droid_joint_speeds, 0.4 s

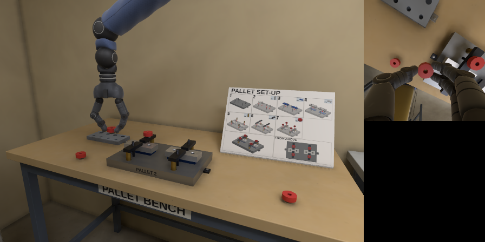R joints 102 36 -125 120 -61 -5 -109, 619 -182 984, 0 1 -100, 16 -99 -1, 29, tips 0 -25 176, 15 25 178, -15 26 178. Torso joints 870. Base. Camera -188 -543 1239, 96 10 -26, 10 -99 1

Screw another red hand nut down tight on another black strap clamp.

[0.04, 0.46, 0.02, 0.27, -0.14, -0.11, -1.27, 0.91, 0.000, 0.000, 0.000, 0.000, 0.000, 0.000, 0.000, 0.000, 0.000, -0.001, 0.000, 0.000, 0.000]
